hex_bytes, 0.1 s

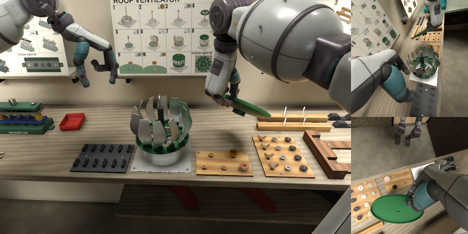R 163 348 624, 44 79 42, -68 60 -43, 0, tips 20 48 152, 25 68 154, 9 56 79. L -245 286 656, 1 96 -26, -83 -14 -53, 38, tips 21 -18 153, 21 -98 154, 9 -55 93. Base. Camera 574, -2 55 84, 100 3 0

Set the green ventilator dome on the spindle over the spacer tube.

7F37C97C87B282185CFF28138008008008008008008008008487B37C884B8787B8AE0800800800800800800800800800800800800
